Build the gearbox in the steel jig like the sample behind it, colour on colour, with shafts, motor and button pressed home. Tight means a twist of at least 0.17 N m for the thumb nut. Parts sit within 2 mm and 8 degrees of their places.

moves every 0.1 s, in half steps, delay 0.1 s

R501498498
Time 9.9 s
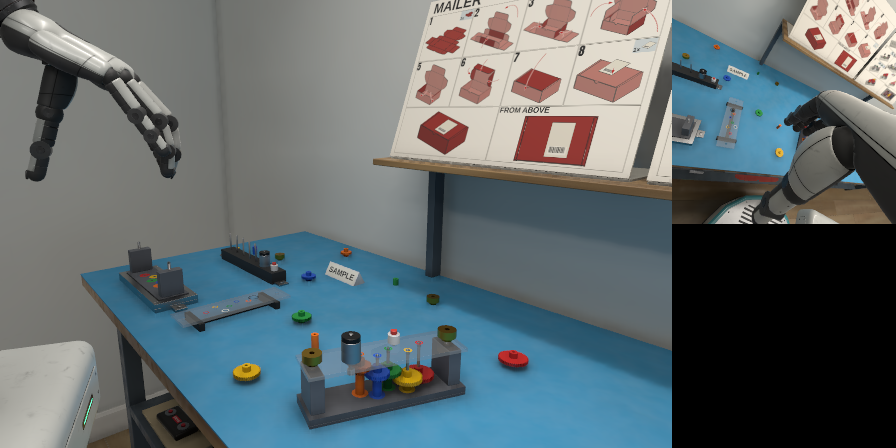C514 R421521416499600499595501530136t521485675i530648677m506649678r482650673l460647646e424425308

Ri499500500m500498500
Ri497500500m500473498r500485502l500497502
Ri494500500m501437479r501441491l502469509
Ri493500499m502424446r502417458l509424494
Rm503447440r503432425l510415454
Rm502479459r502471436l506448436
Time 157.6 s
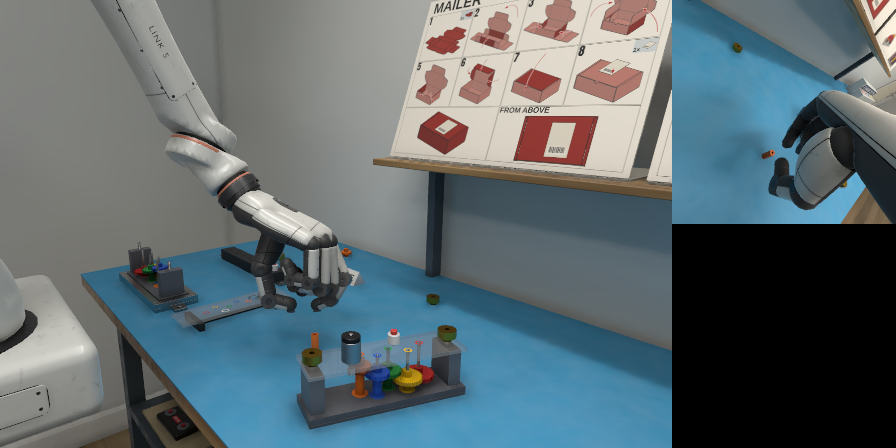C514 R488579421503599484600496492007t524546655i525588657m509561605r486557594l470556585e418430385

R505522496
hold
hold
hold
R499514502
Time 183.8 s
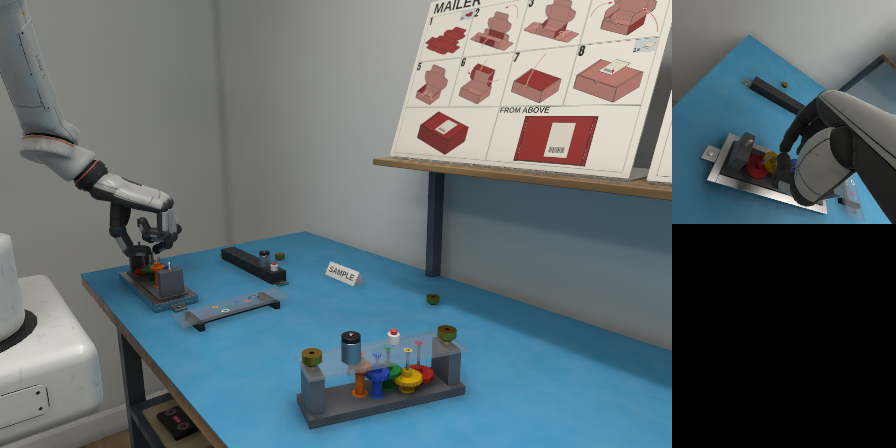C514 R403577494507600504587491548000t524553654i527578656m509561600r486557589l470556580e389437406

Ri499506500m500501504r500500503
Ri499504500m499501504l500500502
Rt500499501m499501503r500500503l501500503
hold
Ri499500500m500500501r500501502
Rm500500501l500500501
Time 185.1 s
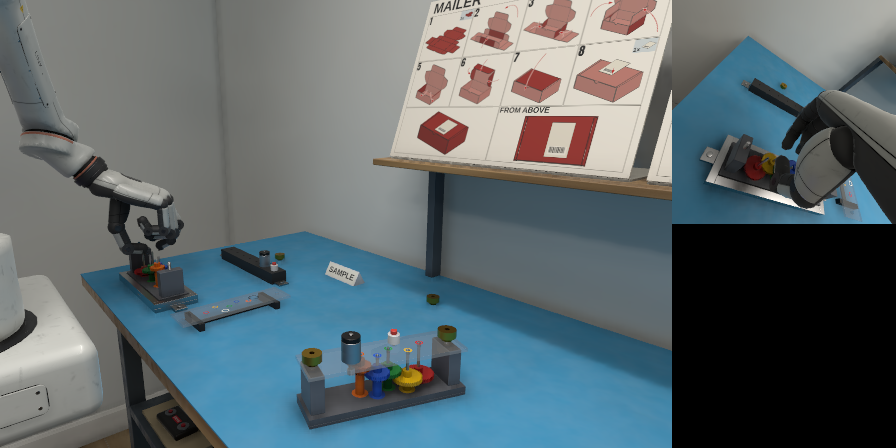C514 R403575494507600504587491548003t524549655i525585656m509561605r486557594l470556585e389436405

R499494498i501500500
hold
hold
Ri499500501
Rt500495505i499504505m500500506
Rt500478518i497526520m499502527
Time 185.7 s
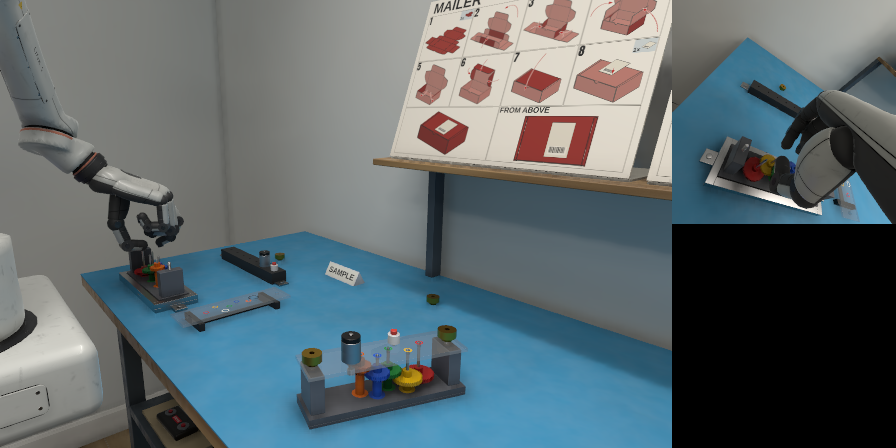C514 R403574494507600504587491548003t524549655i526585657m509562605r486557594l470556585e390436404

Rt500458522i501547521m498531558
Rt499451514i508551511m497573562
Rt498459502i508533500m499573539
Rt498478497i507515497m503552511
Ri503505499m503523500
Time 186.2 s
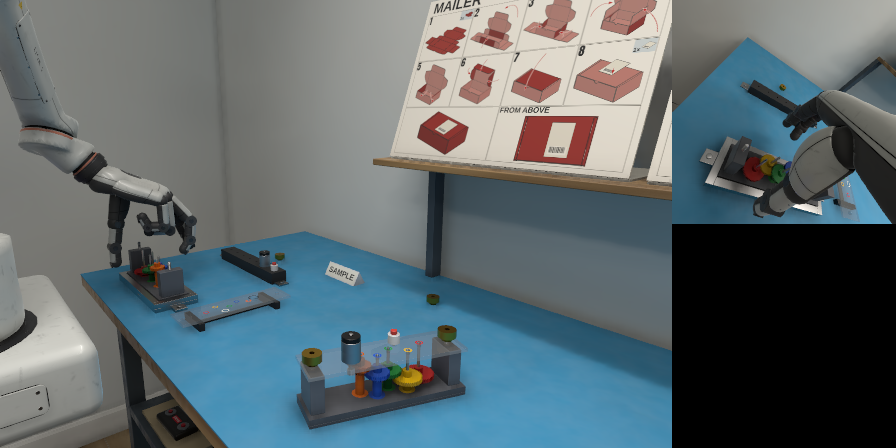C514 R403574494507600504587491548129t523489677i531646678m506634679r486557594l470556585e389436404

Rt499497499
hold
hold
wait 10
R505484496499488502500t500507502i500496501m500498500
R512468492495476506500t500513502i500490501m500493500
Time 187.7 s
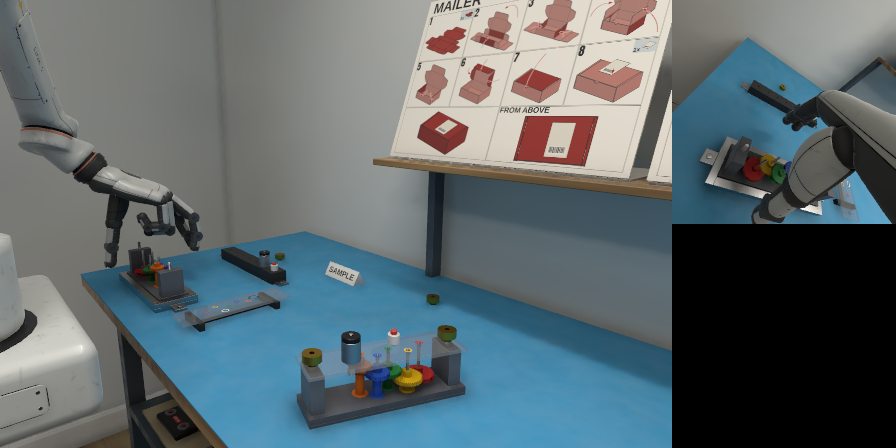C514 R403573494507600504587492549136t521484675i534648677m509649678r486557594l470556585e390436404

R523460485494470508500t500516501i500486501m500488500
R529464479494468508500t500511500i500489500m500488500
R535470475492466509500t500509500i500489500m500488500
R540478472492464507500t500511500i500490500m500488500
R544484471493464506500t500512500i500489500m500488500
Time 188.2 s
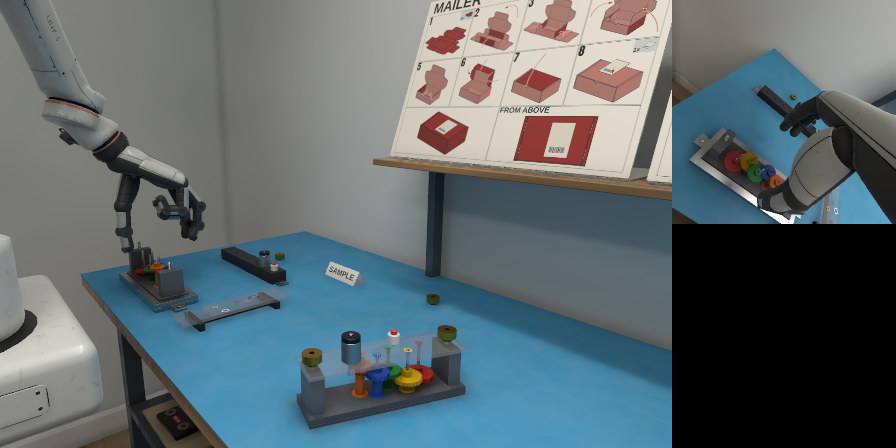C514 R409565490500600499568501573104t522504677i534629678m509631678r486557594l470556585e397429389

R542490471493466506500t500510500i500489500m500488500
R538492472493470504500t500498500i500501500m500499500
R536496473495472504500t500502500i500499500m500498500r500500498l500500499
R531496478497476503500t500501500i500496500m500496500r499500500l501500500
R527498480496478501500i500496500m500495500
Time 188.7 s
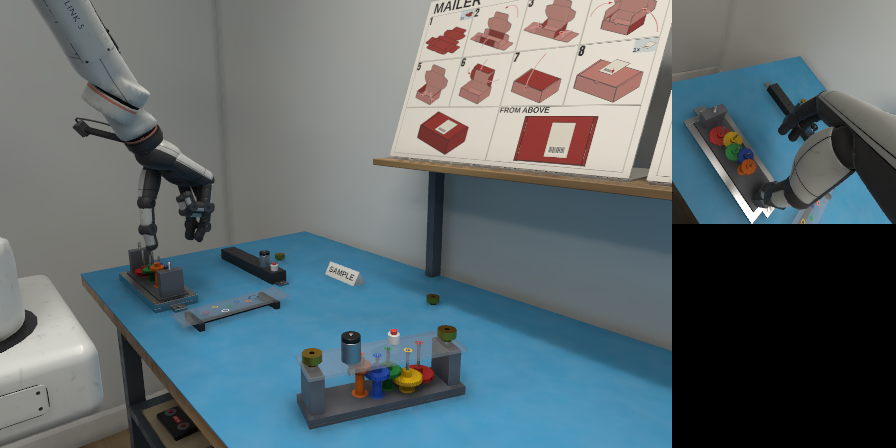C514 R419563483496600493543508590086t522513677i534620678m509621678r486557593l470556584e402427379

R522500481496480501500t500504500i500496500m500495500r500500501
R520500484498482501500
R518500484498484501500
R518500484498484501500t500502500i500498500m500498500r500500499l500500499
R518502484498484501500t500499500i500499500m500499500l499500500
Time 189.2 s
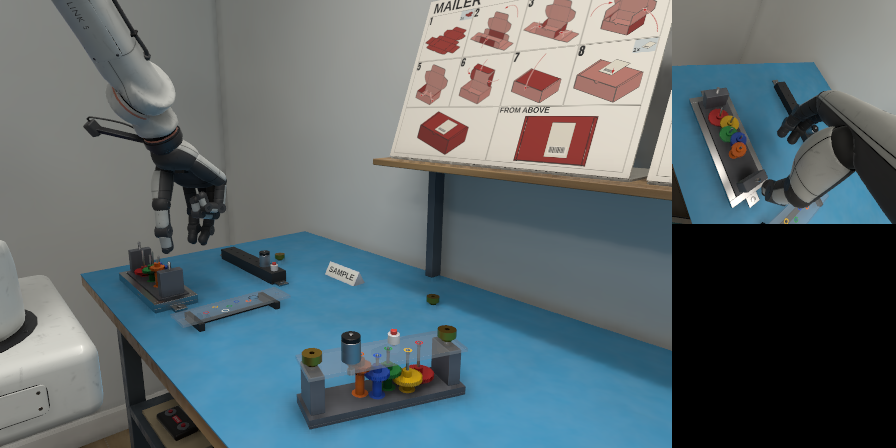C514 R425563479497600490528510596076t522518677i534615678m509615678r486557594l470556585e404426377

R519502486500484500500t500501500i500499500m500499500l500500499
R518502484500484500500m500501500r500500501l500500501
R520502484500482500500
R522504483501480502500
R525506480501478502500l501500500
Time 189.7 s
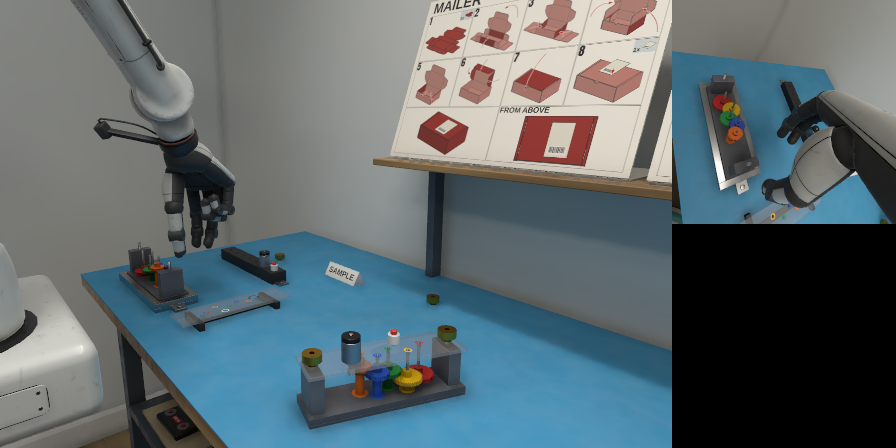C514 R431564475499599490512510599074t522519677i534614678m509614678r486557594l469555585e405426377

R531506477500474500500
R534508474502470499500
R537512470504468501500
R539514470504466501500
R541516469504464501500
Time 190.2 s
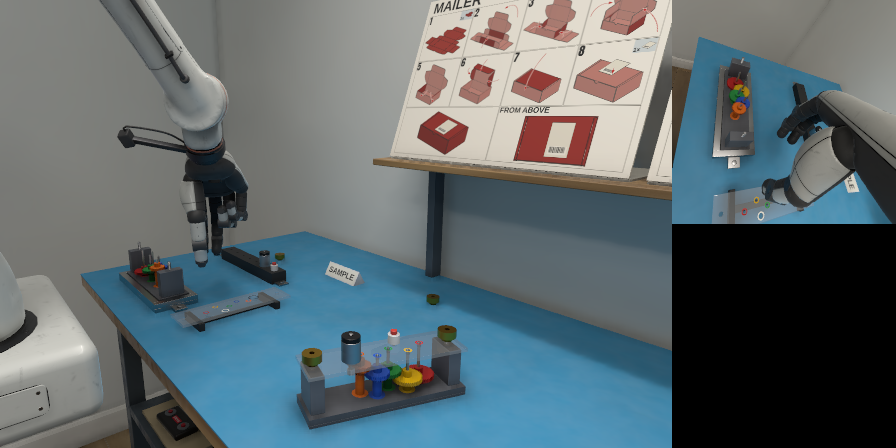C514 R439566469501600492486508599074t522519677i534614678m509615678r486557594l470555585e409427379

R541520469504464501500
R537524470505464503500
R535526471507464502500
R533532472507464504500
R530536475506466505500
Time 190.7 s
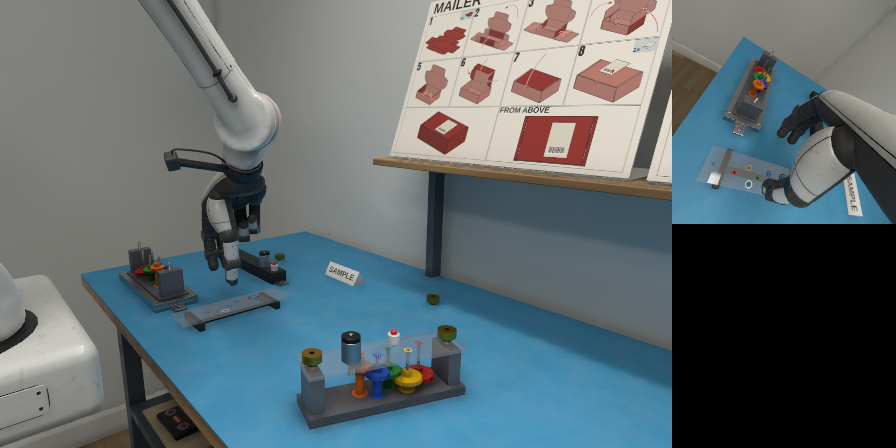C514 R450572462501600499454501589074t522519677i534614678m509615678r486557594l470555585e420430385

R520538484503472503500
R510538491502482501500
R501526496501490502500
R499510498500496500500
hold
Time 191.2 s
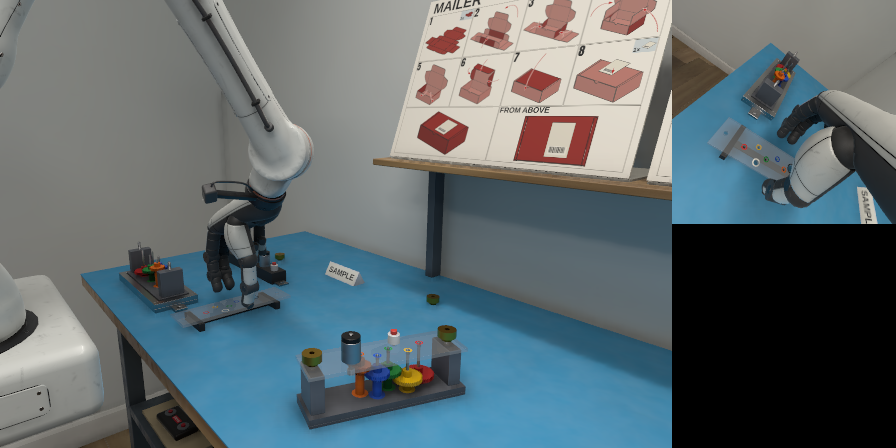C514 R453581459498600502438497578074t522519677i534614678m509615678r486557594l470555585e432436392

hold
R499498498
hold
R499502496
R496514493
R493524492
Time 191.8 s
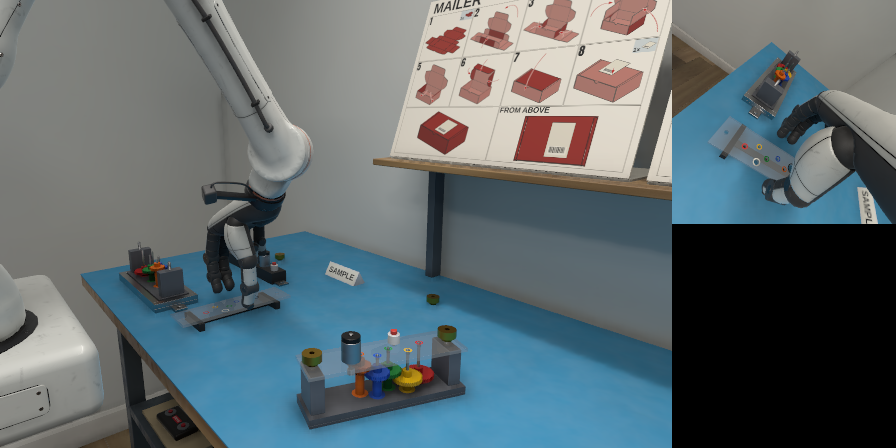C514 R453582459498600502437498578074t522519677i534614678m509615678r486557594l470555585e432437393

R494524495
R497518497
R499508498
R499500498502502499500
hold
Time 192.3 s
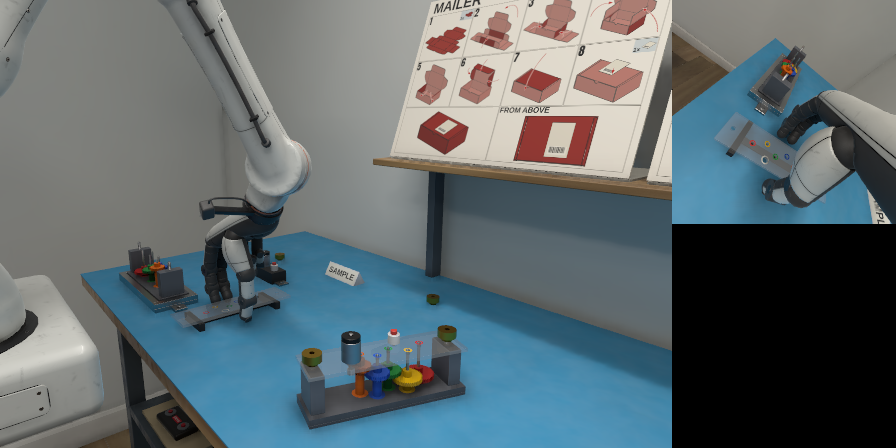C514 R452587458498600502438498578074t522519677i534614678m509615678r486557594l470555585e435439395

R499498498500500500500
hold
hold
Rt500504500i500496500m500496500
Rt500505500i500495500m500495500
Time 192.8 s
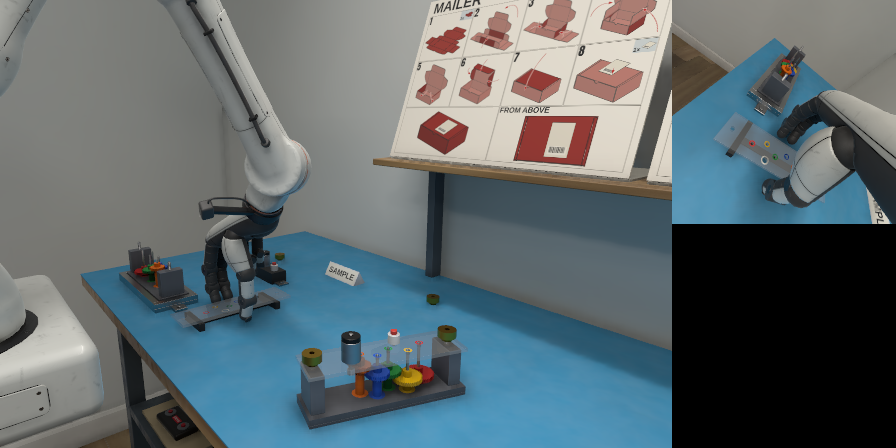C514 R452587458498600502438498578074t522519677i534613678m509614678r486557594l470555585e435438395

Ri500495500m500495500
Rt499504500i500494500m500495500
Rt499504500i500494500m500495500
Rt500504500i500494500m500495500
Rt500505500i500494500m500495500
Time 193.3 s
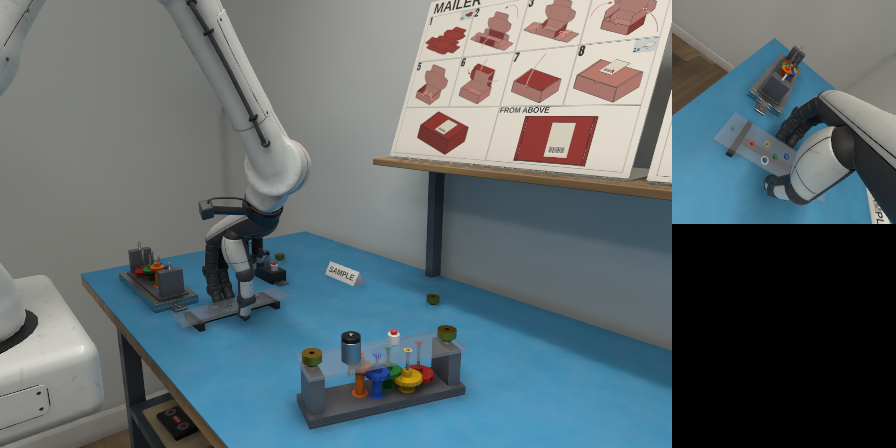C514 R452587458498600502438498578058t521526677i534604678m508606678r486557594l470555585e435438395

Rt500500499i500498500m500495500
Rt500502499i500497499m500499500
Rt501512498i499493498m500496498r500500497l500500498
Rt502523496i499489497m500493497r500500496l500500496
Rt502528495i499487498m500489497r500500496l501500496
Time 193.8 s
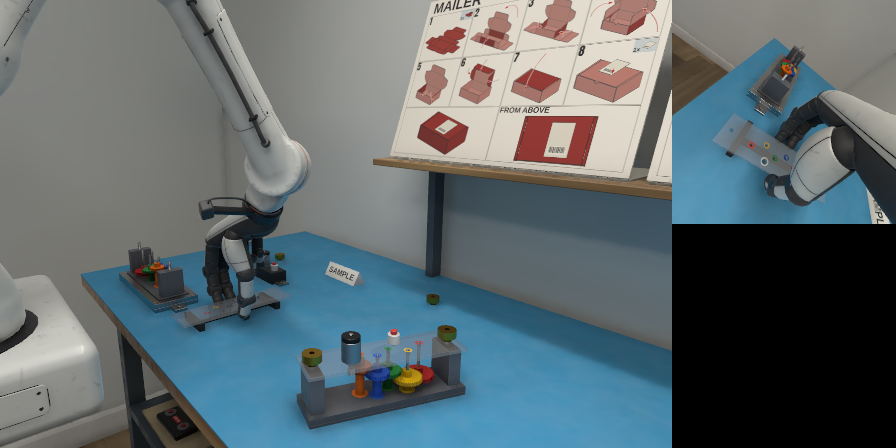C514 R452587458498600502438498578054t521526676i534601678m508602677r486557593l470556584e435438395

R499494498i499487497m500490497r500500496l501501496
R499476498r500500496l501501496
R499460498500504500500i498486497m500489497r500500496
R498450501498514499500r500501496l500501497
R492446502495526497500r499501496l500501497
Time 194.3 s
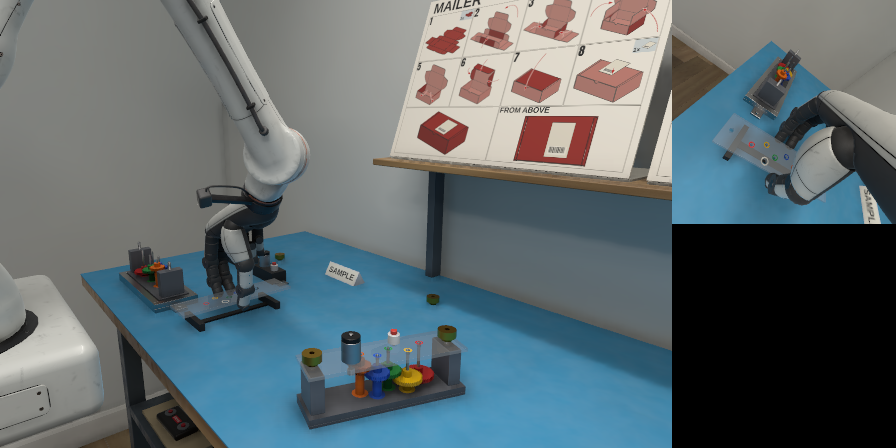C514 R452581458499600502440498580052t521528677i534601678m509602677r486557586l470557577e432436392

R485446506495532497500
R479450512495534497500t503526495m499489497r499501496l500501497
R473456516493534496500
R468462520493534496500
R464466521495536497500r500502499l500501499
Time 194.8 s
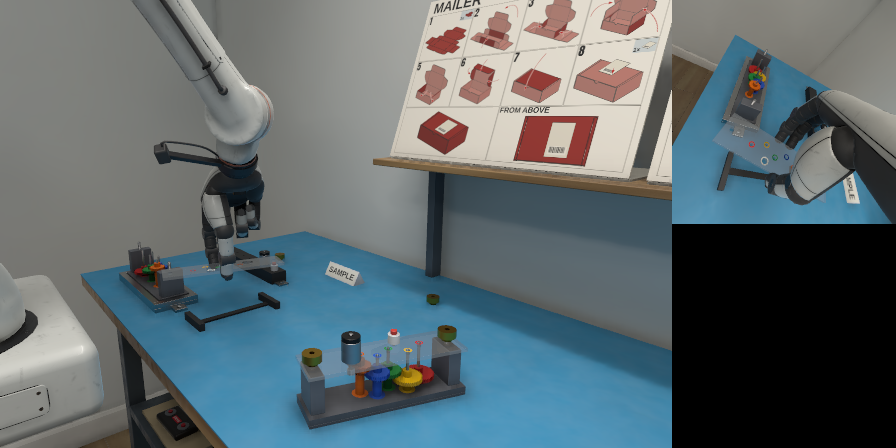C514 R447568461501600496467505594052t521528677i534601678m509602677r486558581l469559573e417429382

R463470523498536499500
R461476524498536499500
R459480524498534501500r500502499
R461482524498532501500
R466484520500528500500
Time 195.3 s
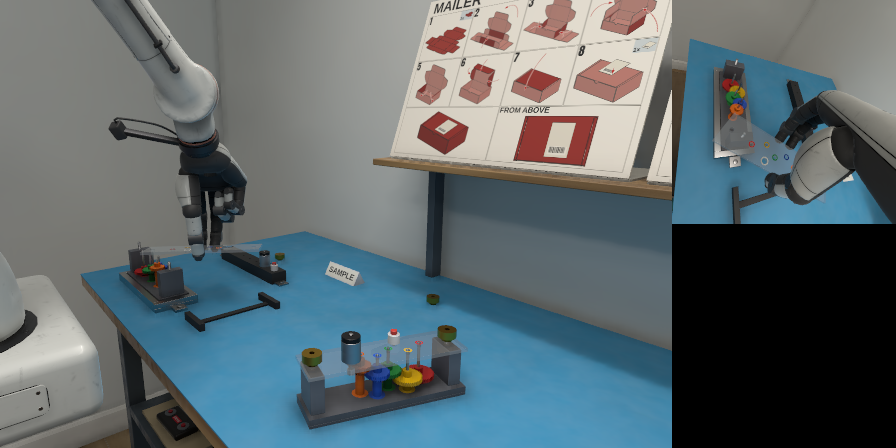C514 R437562468500600492499508600052t521528677i534601678m509602677r486561580l469559572e406426374

R471488517500524500500
R475492514500522500500
R477494513502520499500
R479494512502518501500
R482494511502516501500
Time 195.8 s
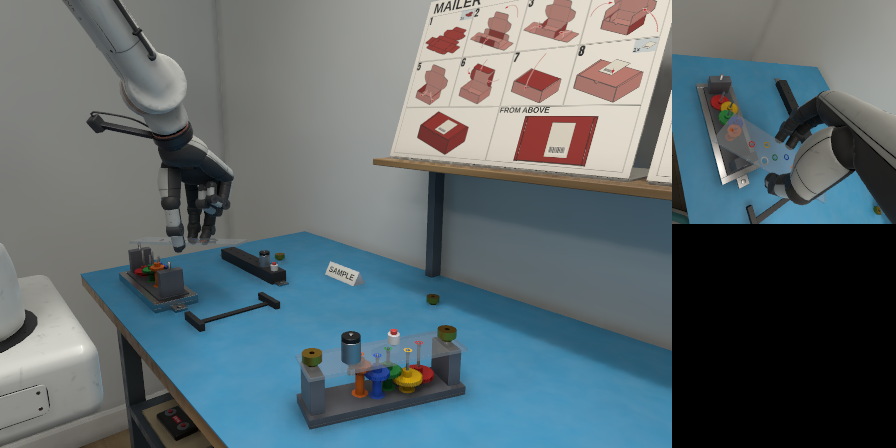C514 R430560472499600492520508598052t521528677i534601678m509602677r486561579l469559572e403426371

R482496511502516499500
R482496509502514499500
R482496509502514499500
R482496509502516499500
R479496512502518499500
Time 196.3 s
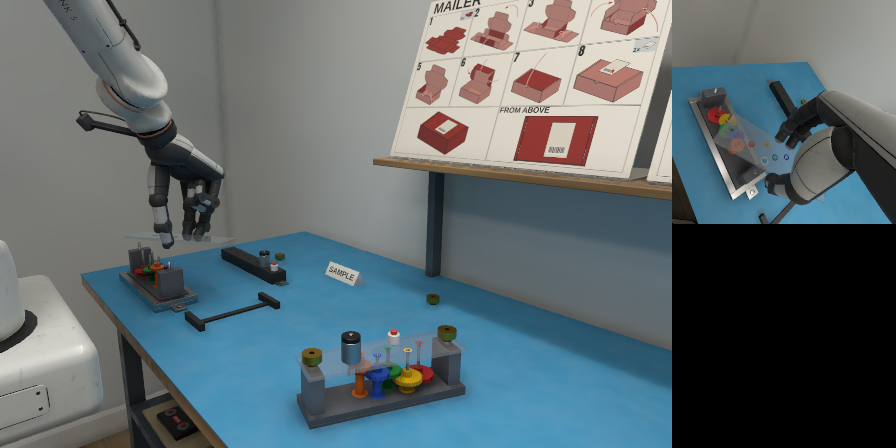C514 R424560476497600493533507594052t521528677i534601678m509602677r486561579l469559572e402426371

R477496515502520499500
R475498515502522499500
R468500518504528499500
R461500524505532496500
R458502527507534496500
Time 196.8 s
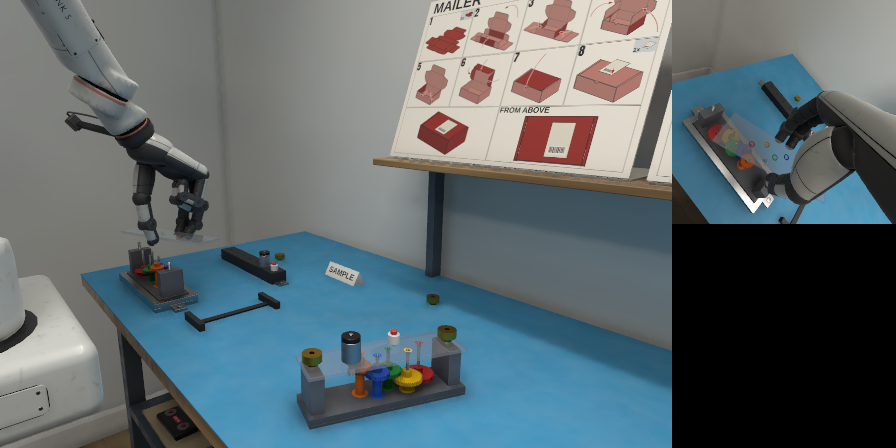C514 R417560480497600496553505585052t521528677i534601678m509602677r486561579l469559572e401426373

R458506527507536496500
R457512525507536496500
R461518522505532496500
R477528513503520497500
R493532504502508499500
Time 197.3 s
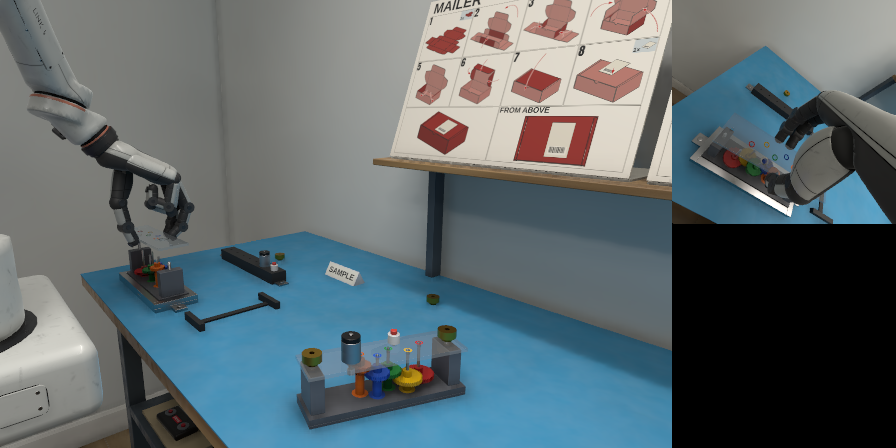C514 R406563487501600501577498564052t521528677i534601678m509602677r486561579l469559572e397428386

R499524498
hold
R501498498500500500500
hold
hold
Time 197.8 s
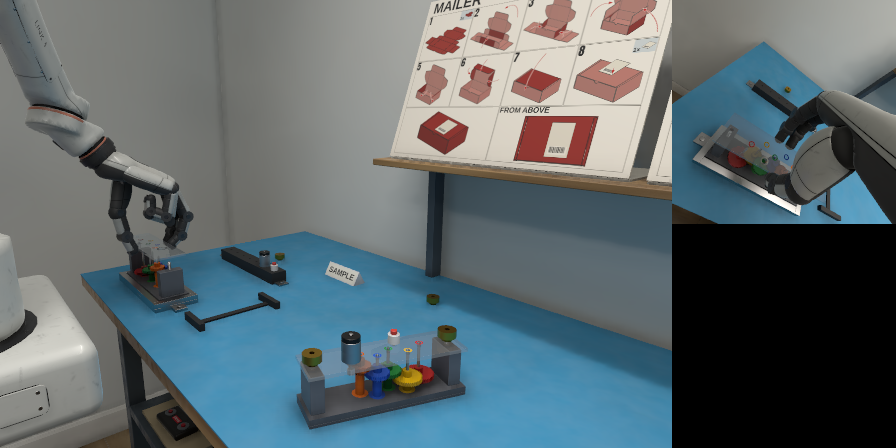C514 R406567488501600502578498562052t521528677i534601678m509602677r486561579l469559572e395430391

R501502498501502502500
R504506499
R504508499501502502500
R501508498
R501508498
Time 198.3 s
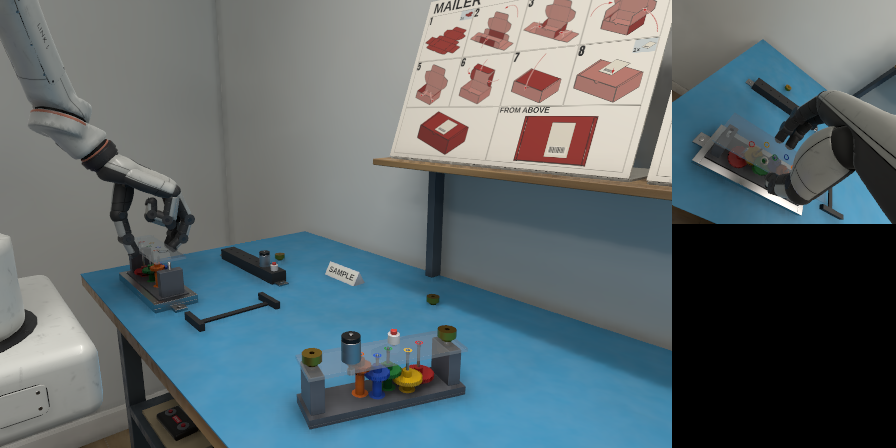C514 R406569488500600502579499561052t521528677i534601678m509602677r486561579l469559572e395430392

R499508498
hold
R501500498
hold
hold
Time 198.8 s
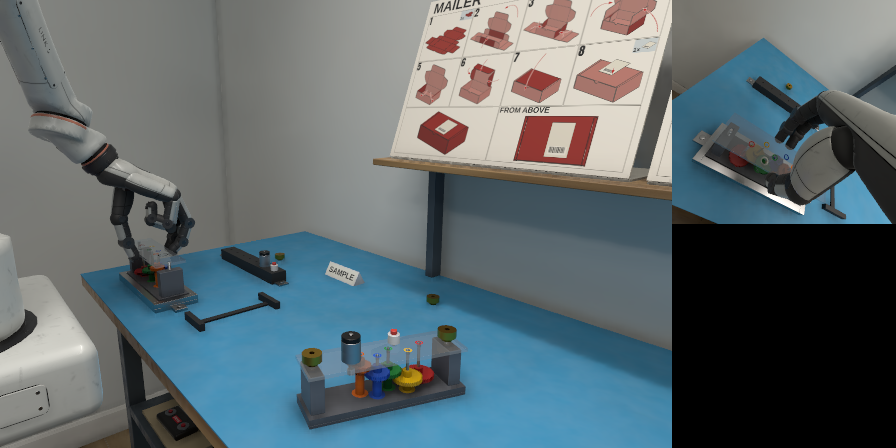C514 R406570488500600502579499561052t521528677i534601678m509602677r486561579l469559572e395430393

R499506498
R499512498
R500514500
R502510499
R501504498
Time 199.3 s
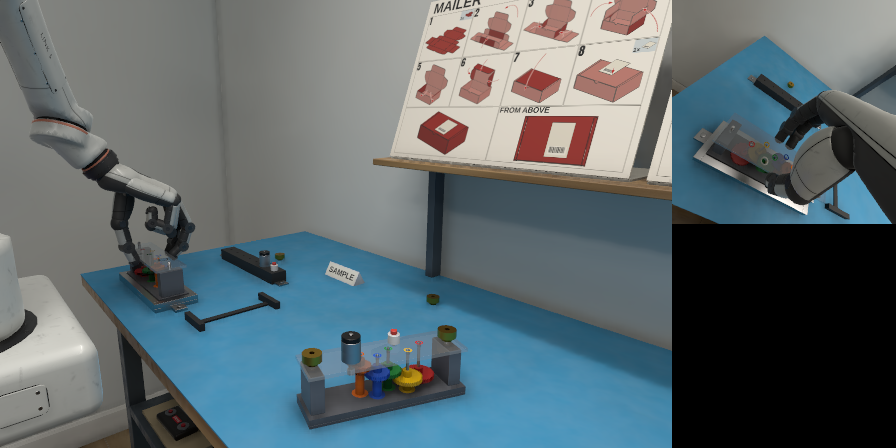C514 R406573488500600502579499561052t521528677i534601678m509602677r486561579l469559572e395431395

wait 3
Rt502519496i499490498m500492498
R501496498t501507499i500497499m500497499
Rt500499500i500501500m500501500
R502494499t500499500i500501500m500501500
R500488500t500499500i500502500m500502500
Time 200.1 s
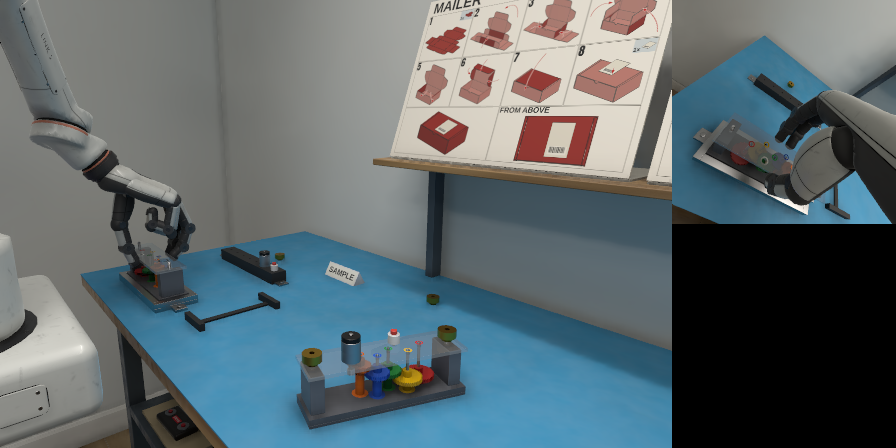C514 R406573487500600502579499561055t521527677i534602678m509603678r486561579l469559572e395431395

R499482498t500498500i500502500m500502500
R499478498t500495500i500506500m500505500r500499502l500499502
R501478498i500507500m500506500
Rt500498500m500505500r500497508l501497507
Rr500498505l501499504
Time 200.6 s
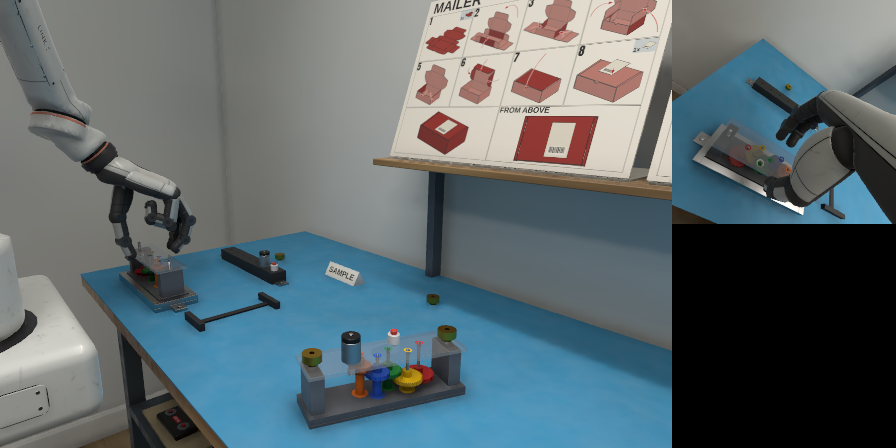C514 R406569487500600502579499561066t521522677i534609678m509609678r486560581l468559574e395430392

Rr500496506l501498507
Rr500497505l501499506
Rr500500502l500500502
Rt500496500i499506501m500494498r500502501
Rt500485502i495518502m498471482
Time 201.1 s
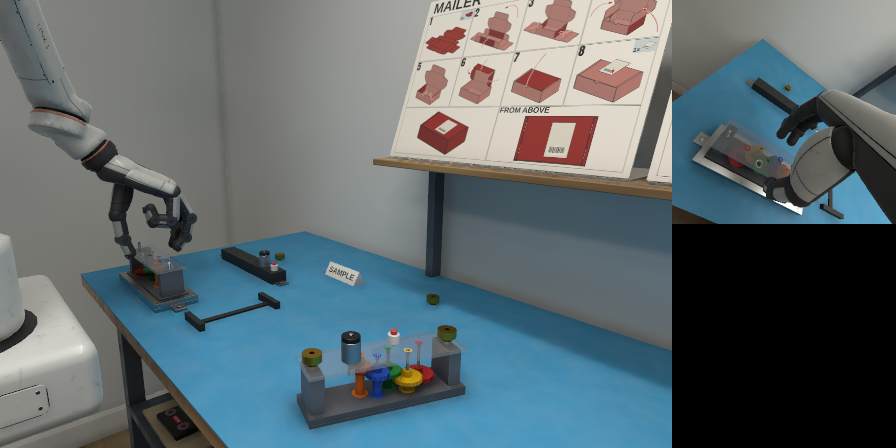C514 R406569487500600502579499561068t521522677i534611678m509611678r486556590l469556583e395430392

Rt500472501i493525501m499454454r500501502l501500500
Rt500470498i492528497m500463442r500500503l501500502
Rt500479496i492519496m502483456l501499503
Rm501497476r500500502
Rm501500489
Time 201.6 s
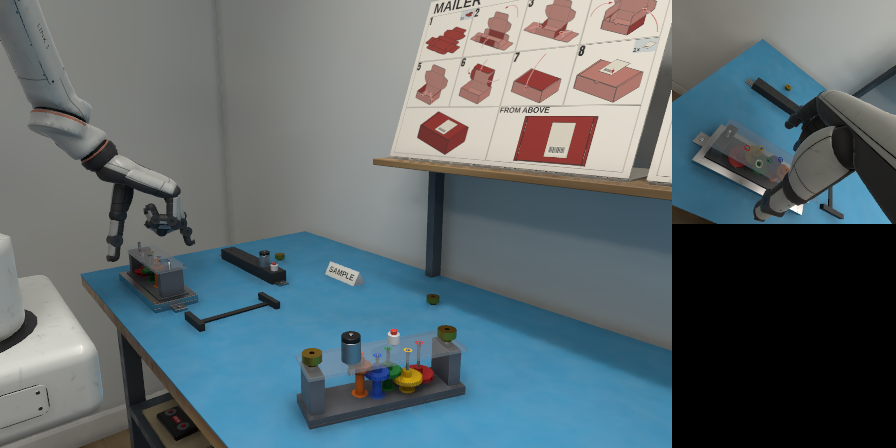C514 R406569487500600502579499561095t521488676i524646677m508562616r486557593l470556583e395430392

hold
hold
hold
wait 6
R502492499500502500500t500512502i500495502
R505486503500504500500t500517502i500489502
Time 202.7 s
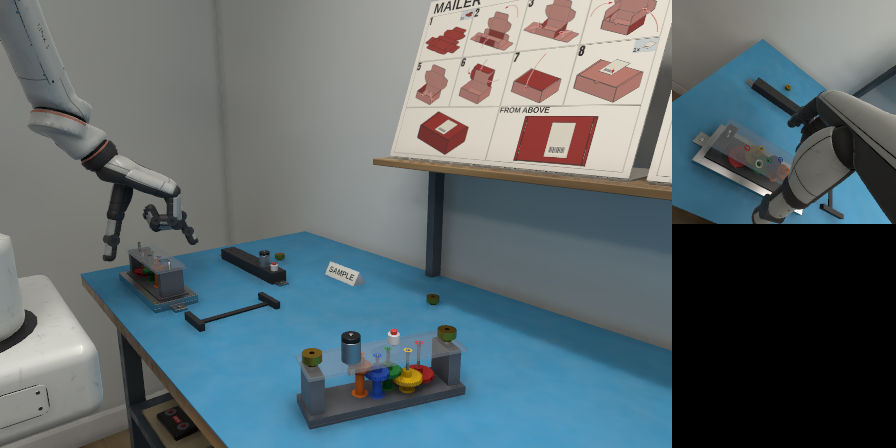C514 R406569487500600502579499561100t521484675i521649676m509562605r486557593l470556584e395430392

R510484507500506500500t500516501i500488502
R518486513500506500500t500511500i500491500
R526488519500508500500t500511500i500497498
R533492526500510500500t500513500
R538496531500510500500t500512500i500496499
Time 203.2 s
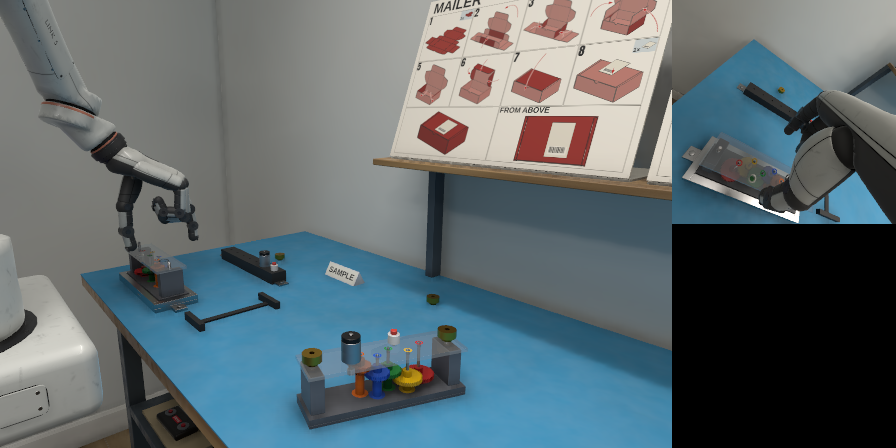C514 R410565491500600502583499556066t521509677i521630679m509562605r486557593l470556584e396430392

R540498532500512500500t501509499i500490500
R541500534501514498500t500508495i500490500
R541502534501514498500t500509488i500490500
R541504534501512498500t501509483i500490496
R543504533502512499500t500503491i500489491
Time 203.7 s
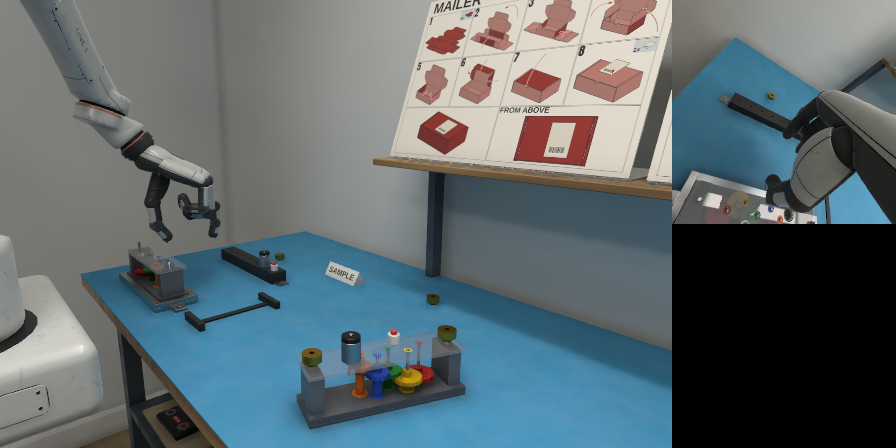C514 R421566501500600501589499546042t522526668i521617678m509562605r486557593l470556584e398434401

R540506532502514499500t501504490i501488482
R540508532499514498500t502509494i502489483
R539508533499512498500t502510495i502490489
R541510534501512498500t501504498i499505509
R540510532502512499500t500508497i499500506m500500497r499500498l500500498
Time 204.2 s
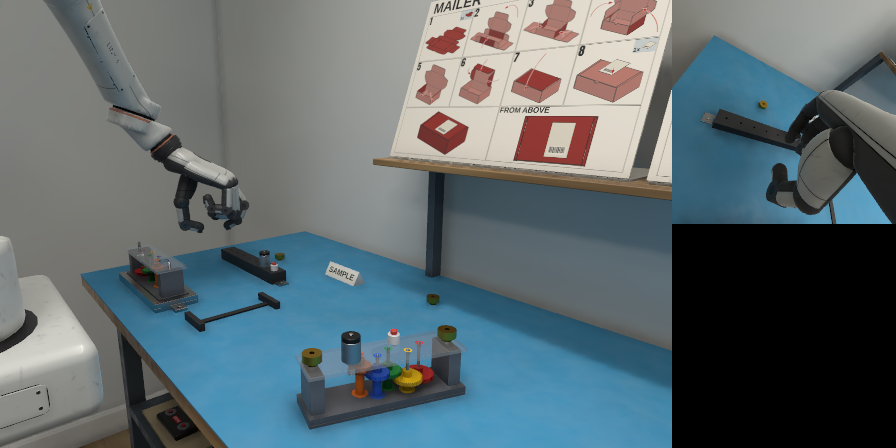C514 R432568511501600500594499535021t524538655i524598658m509562605r486557593l470556584e401439411

R540510532502512499500t499496500i500500495m499500500r499500500l500500501
R540510532501512498500t500498501i502492491m500500501r500500501l500500501
R538512531501514498500t500500501i499503501r500500501
R539514533501514498500t501510498i501495497m500500497r500500497l501500497
R539514533502512499500t500501500i501495497m499500500r500499500l501500500
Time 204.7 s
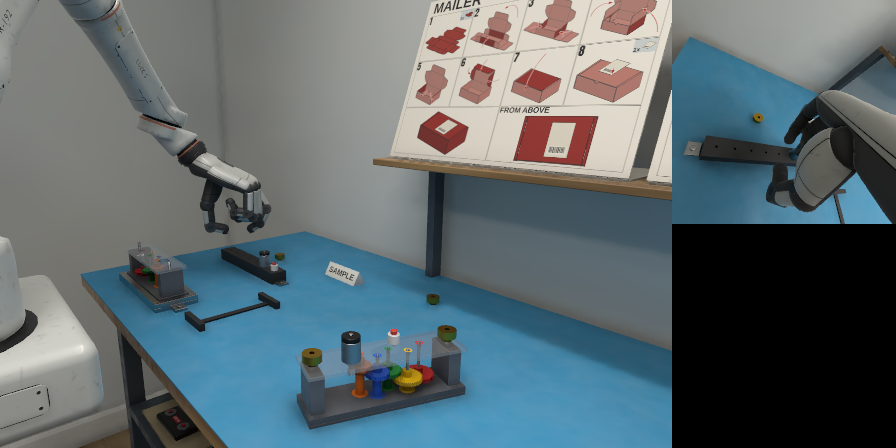C514 R443572520501600500597499523021t524539655i523599660m509562605r486557594l469556585e404447422

R538514531502512499500t500503498i502489494m500500498r500500498l501500498
R540516530501512498500t500496501i500500501m500500502r500500502l500500502
R538518531501512498500i500502501
R536518531502514499500
R536520529502514499500
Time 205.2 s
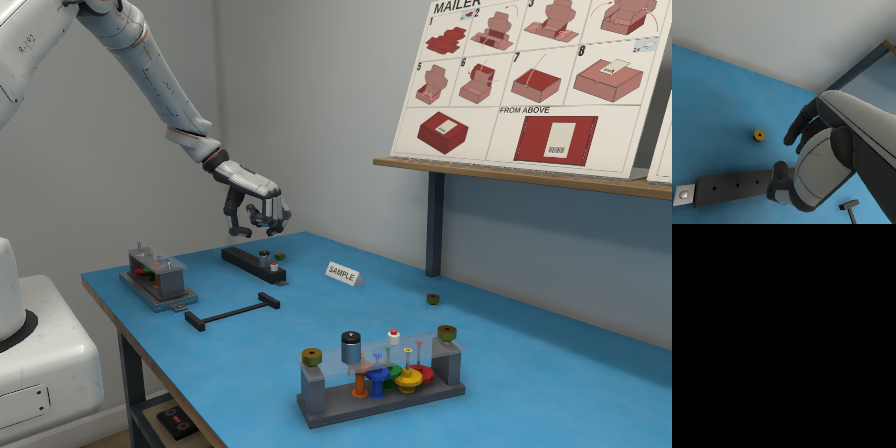C514 R454577529502600500599498512017t524540654i524594657m509562605r486557594l470556585e409458431

R535524527501512498500
R530526525501510498500
R525524520502510499500
R518524513502508499500
R512522507500506500500
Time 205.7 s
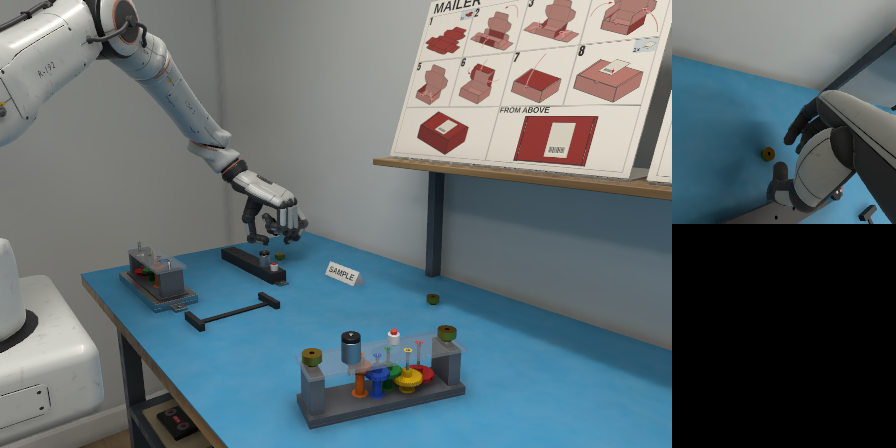C514 R462584537502600500600498501018t524539655i525594657m509562605r486557594l470556585e413471440

R505518503500504500500
R502512499
R499506498
R499500498501500498500
hold
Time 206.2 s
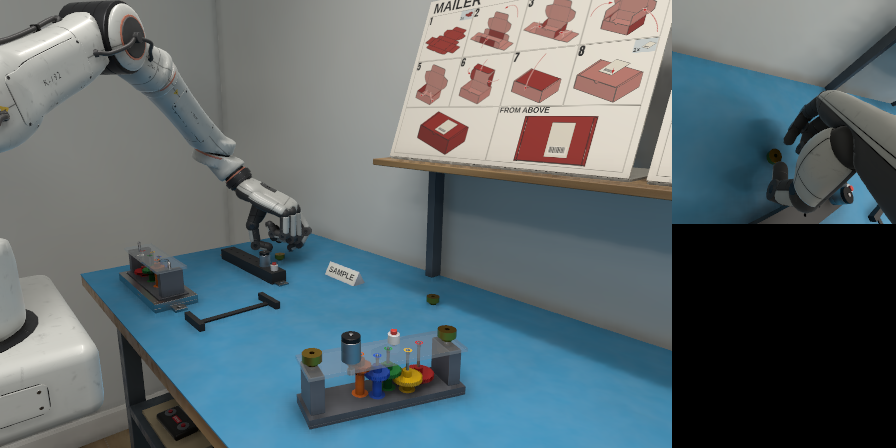C514 R463588538502600500600498498018t524539655i525594657m509562605r486557594l470556585e414476443

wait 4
R499496496
hold
hold
hold
R499510502
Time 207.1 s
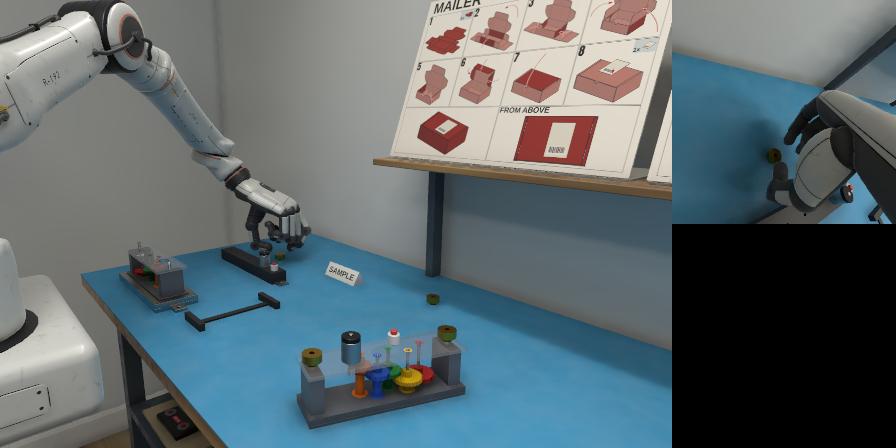C514 R463588537503600500600497498018t524539655i525594657m509562605r486557594l470556585e413476443

R500522506
R499526504501500502500
R501518502
R499508498
hold
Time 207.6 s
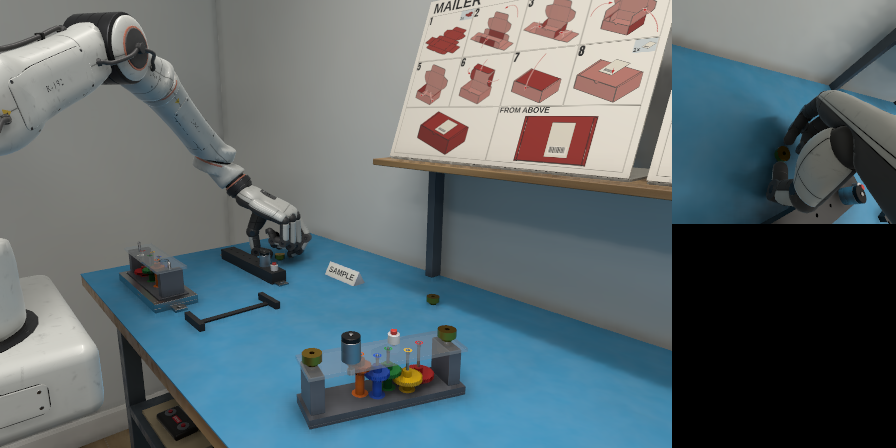C514 R463593539502600500600498498018t524539655i525594657m509562605r486557594l470556585e414480444

hold
hold
Rt500504500i500497500
Rt500506500i500495500
Ri500495500
Ri500495500
